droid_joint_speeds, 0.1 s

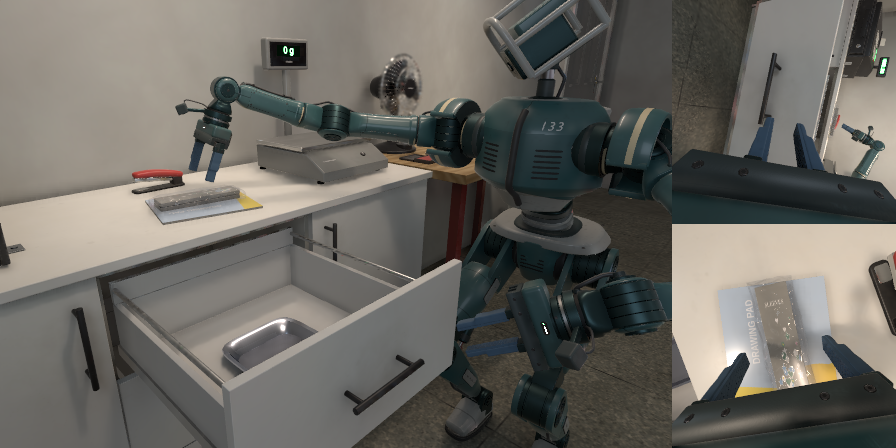R joints 94 54 -64 37 68 -88 -12, 582 -603 316, 34 -11 -93, -14 -99 7, 101. L joints 49 44 -45 81 -71 55 22, 585 158 188, 34 -83 -45, -1 -48 88, 29. Torso joints 209. Camera 1128 421 566, -67 -67 -33, -71 71 0

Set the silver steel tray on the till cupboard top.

[-0.04, -0.01, 0.05, -0.01, -0.03, 0.01, -0.01, 0.08, 0.00, -0.01, -0.01, -0.02, 0.01, 0.00, -0.02, 0.74, 0.081]
